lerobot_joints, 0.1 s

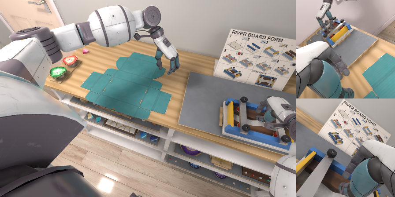R joints 19 20 -6 115 23 -69 0, 668 -209 93, 25 6 -96, 93 26 26, 2, tips 22 41 152, 24 73 154, 9 54 92. L joints 67 57 -62 92 105 -72 -64, 641 280 146, 0 0 -100, 0 100 0, 34, tips 21 -31 154, 30 -85 155, 5 -85 155. Torso joints 556. Base. Camera 107 40 676, 49 32 -81, 55 -84 0
{"right_j1.pos": 19.5, "right_j2.pos": 19.6, "right_j3.pos": -6.2, "right_j4.pos": 115.3, "right_j5.pos": 23.5, "right_j6.pos": -68.7, "right_j7.pos": -0.2, "right_grip.pos": 2, "right_thumb_x.pos": 21.7, "right_thumb_y.pos": 41.3, "right_thumb_z.pos": 152.4, "right_index_x.pos": 24.1, "right_index_y.pos": 73.1, "right_index_z.pos": 154.0, "right_middle_x.pos": 8.8, "right_middle_y.pos": 54.1, "right_middle_z.pos": 92.4, "left_j1.pos": 67.0, "left_j2.pos": 56.8, "left_j3.pos": -61.9, "left_j4.pos": 92.4, "left_j5.pos": 105.4, "left_j6.pos": -72.2, "left_j7.pos": -64.0, "left_grip.pos": 28, "left_thumb_x.pos": 21.4, "left_thumb_y.pos": -30.9, "left_thumb_z.pos": 153.5, "left_index_x.pos": 29.8, "left_index_y.pos": -84.7, "left_index_z.pos": 155.2, "left_middle_x.pos": 5.2, "left_middle_y.pos": -85.1, "left_middle_z.pos": 154.9, "t1.pos": 555.5, "forward.pos": 0.0, "left.pos": 0.0, "turn_left.pos": 0.0}

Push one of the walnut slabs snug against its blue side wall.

{"right_j1.pos": 18.0, "right_j2.pos": 19.0, "right_j3.pos": -5.4, "right_j4.pos": 114.8, "right_j5.pos": 24.1, "right_j6.pos": -65.4, "right_j7.pos": -1.8, "right_grip.pos": 2, "right_thumb_x.pos": 21.6, "right_thumb_y.pos": 43.2, "right_thumb_z.pos": 152.0, "right_index_x.pos": 24.5, "right_index_y.pos": 70.3, "right_index_z.pos": 153.7, "right_middle_x.pos": 8.8, "right_middle_y.pos": 54.6, "right_middle_z.pos": 91.5, "left_j1.pos": 67.0, "left_j2.pos": 56.8, "left_j3.pos": -61.9, "left_j4.pos": 92.4, "left_j5.pos": 105.4, "left_j6.pos": -72.2, "left_j7.pos": -64.0, "left_grip.pos": 29, "left_thumb_x.pos": 20.7, "left_thumb_y.pos": -30.3, "left_thumb_z.pos": 153.6, "left_index_x.pos": 29.6, "left_index_y.pos": -85.3, "left_index_z.pos": 155.2, "left_middle_x.pos": 5.3, "left_middle_y.pos": -85.2, "left_middle_z.pos": 154.9, "t1.pos": 555.4, "forward.pos": 0.0, "left.pos": 0.0, "turn_left.pos": 0.0}
